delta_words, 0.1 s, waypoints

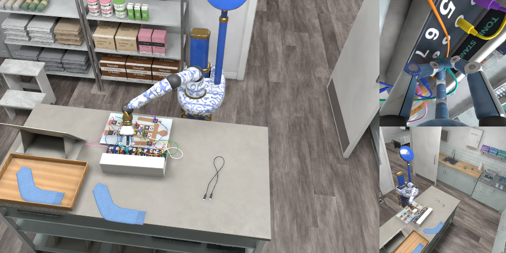R -363 1713 1258, -2 71 -70, 2 -70 -71, 0, tips 0 -5 143, 9 2 144, -10 1 144. Base. Camera 1796, 1 76 65, 100 -1 0

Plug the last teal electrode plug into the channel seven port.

R right 0 open 18t500515489i473488478m526490480 B500500500
